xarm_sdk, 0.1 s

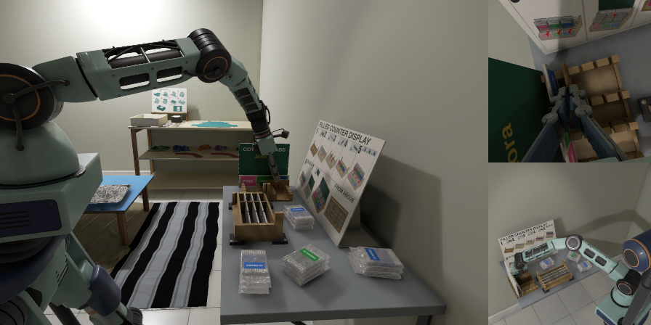R 687 298 66, 35 -2 -94, -24 -97 -7, 3. Base. Camera 260 -550 400, 31 91 -28, 95 -31 3
arm.set_servo_cartesian([687.4, 298.2, 66.2, -175.9, -20.0, -15.4])
arm.set_gripper_position(17)
base.move(0.0, 0.0, 0.0)

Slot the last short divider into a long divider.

arm.set_servo_cartesian([686.6, 297.5, 92.2, -175.6, -20.0, -15.8])
arm.set_gripper_position(0)
